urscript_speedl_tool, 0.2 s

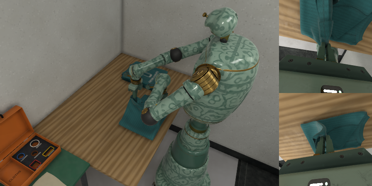R 28 1018 1123, 0 100 0, 47 0 88, 6. L 185 1017 1041, 0 100 0, 46 0 89, 6. Base. Camera 1203, 4 66 75, 100 -6 0

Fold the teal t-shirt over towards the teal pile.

speedl(in_tool([0.000, -0.002, 0.000, 0.00, 0.00, 0.00]), a=5) # right
rq_move(238) # right
speedl(in_tool([0.000, -0.002, 0.000, 0.00, 0.00, 0.00]), a=5) # left
rq_move(245) # left
set_base([0.000, 0.000, 0.00])
